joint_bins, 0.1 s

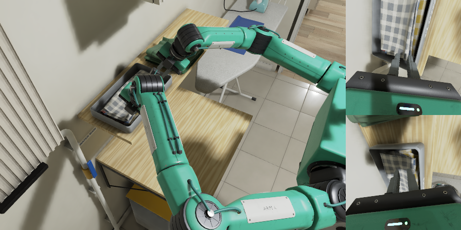R joints 97 9 -69 74 -114 92 -30, 730 41 392, 50 13 -85, -86 1 -51, 18. L joints 118 44 -102 89 94 -71 -47, 723 249 392, 50 -13 -86, -86 0 -51, 18. Torso joints 675. Base. Camera 285 716 1110, 32 -55 -77, -87 -50 -1

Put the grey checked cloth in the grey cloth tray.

129 128 128 128 128 129 128 41 129 128 127 128 129 128 128 41 128 128 128 128
